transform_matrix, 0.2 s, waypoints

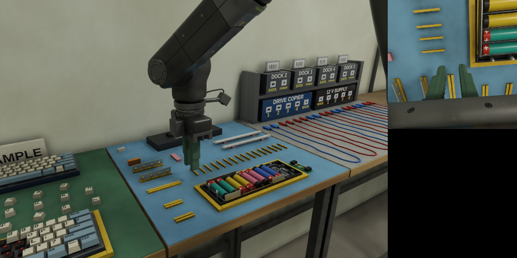R 509 141 51, 0 -1 -100, -100 1 0, 20. Base. Camera 17 410 337, 82 -46 -34, -50 -87 -2
matrix: -0.005 -1.000 -0.001 0.509 -1.000 0.005 -0.006 0.141 0.006 0.001 -1.000 0.051; gripper: 0.020
base: 0.000 0.000 0.000

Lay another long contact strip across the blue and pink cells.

matrix: -0.006 -1.000 0.002 0.569 -1.000 0.006 -0.004 0.209 0.004 -0.002 -1.000 0.048
